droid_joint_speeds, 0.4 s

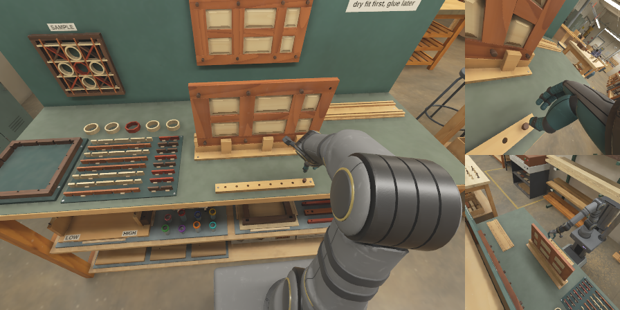R joints 14 5 1 126 -51 29 95, 441 -146 932, 10 8 -99, 44 -90 -3, 24, tips 12 21 104, 20 58 105, 5 57 105. Torso joints 523. Base. Head -5 48. Camera 17 152 1493, 67 -6 -74, -9 -100 0

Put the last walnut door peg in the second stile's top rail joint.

[-0.06, 0.10, -0.01, 0.06, -0.25, -0.02, 0.22, 0.70, 0.000, 0.000, 0.000, 0.000, 0.000, 0.000, 0.000, 0.000, 0.000, 0.000, 0.000, 0.000, 0.000, 0.00, 0.00]
